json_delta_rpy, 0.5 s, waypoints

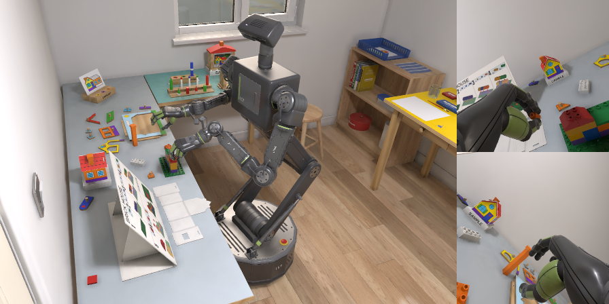R 378 -382 110, 64 -30 -71, 73 -6 68, 55, tips 15 12 124, 24 81 125, 6 81 125, -10 40 66, -22 39 60. L 437 -59 125, 34 -23 -91, -92 11 -37, 6, tips 16 -36 123, 24 -56 125, 6 -58 124, -10 -43 56, -22 -42 51. Base. Camera 1033 1226 1109, -47 -68 -56, -84 54 3

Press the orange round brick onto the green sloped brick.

{"right": {"position": {"x": 0.4, "y": -0.2, "z": -0.3}, "rotation": {"roll": 0.1, "pitch": 0.0, "yaw": 0.0}, "thumb": {"thumb_x": 0.1, "thumb_y": 0.1, "thumb_z": 0.0}, "index": {"index_x": 0.0, "index_y": 0.1, "index_z": 0.0}, "ring": {"ring_x": -0.1, "ring_y": 0.0, "ring_z": -0.7}, "little": {"little_x": 0.2, "little_y": 0.0, "little_z": 0.0}}, "left": {"position": {"x": -17.9, "y": -120.2, "z": -10.2}, "rotation": {"roll": 9.3, "pitch": 15.2, "yaw": -2.9}, "grip": 0.00, "thumb": {"thumb_x": 2.8, "thumb_y": -21.9, "thumb_z": -9.6}, "index": {"index_x": -2.9, "index_y": 11.4, "index_z": -5.0}, "middle": {"middle_x": -0.8, "middle_y": 11.5, "middle_z": -6.0}, "ring": {"ring_x": -0.1, "ring_y": -0.2, "ring_z": -0.1}, "little": {"little_x": 0.3, "little_y": 0.0, "little_z": -0.1}}}
